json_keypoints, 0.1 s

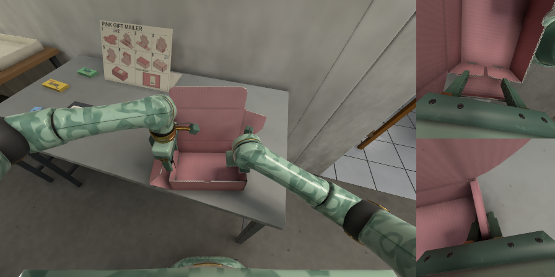R 461 -121 804, 38 -9 -92, -1 -100 9, 15. L 443 123 870, -1 0 -100, -100 8 1, 72. Base. Head 0 52. Camera 145 0 1356, 62 0 -79, 0 -100 0
{"right": {"points": [415.8, -110.5, 915.2, 461.0, -103.7, 802.9, 460.6, -138.4, 806.0]}, "left": {"points": [443.2, 122.4, 990.5, 397.0, 126.6, 870.7, 488.2, 118.8, 870.2]}, "base": [0.0, 0.0, 0.000], "head": [0.001, 0.907]}

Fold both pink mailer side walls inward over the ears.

{"right": {"points": [415.1, -109.4, 912.1, 461.4, -97.1, 799.3, 460.7, -146.6, 804.6]}, "left": {"points": [443.5, 122.1, 988.8, 396.8, 126.4, 869.1, 488.2, 118.6, 868.4]}, "base": [-0.1, -0.1, 0.000]}
